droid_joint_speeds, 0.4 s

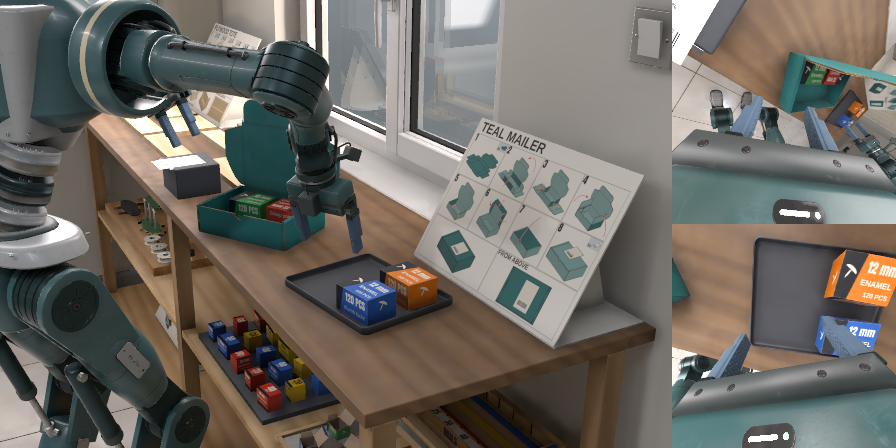R joints 64 97 -98 129 58 -51 43, 308 -398 103, 26 -1 -96, 2 -100 1, 101. L joints 84 48 -98 99 106 -55 46, 473 123 175, 2 -51 -86, 5 -86 51, 58. Torso joints 398. Base. Camera -821 -1225 669, 76 55 -36, 58 -81 -1

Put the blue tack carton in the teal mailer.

[0.11, 0.45, -0.19, -0.15, 0.18, 0.19, -0.03, 0.07, 0.00, 0.00, 0.00, 0.00, 0.00, 0.00, 0.00, 0.47, -0.001, 0.000, 0.000, 0.000]
